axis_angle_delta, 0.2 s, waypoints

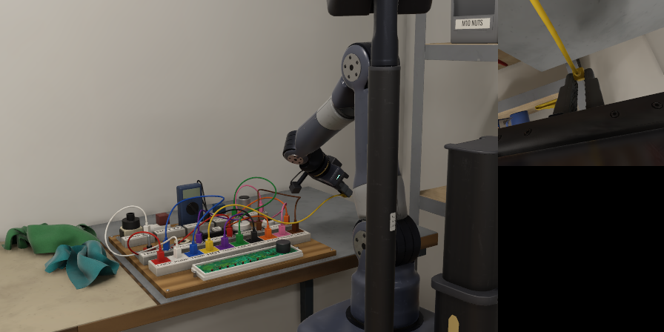R 384 -205 122, 1 -76 -65, 99 -6 9, 13. Base. Camera -724 911 547, 79 -57 -22, -59 -81 -3

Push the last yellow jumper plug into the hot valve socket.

position: 1.4 2.3 4.6; rotation: 0.60 -0.58 -0.56 9.0; gripper: 0.0
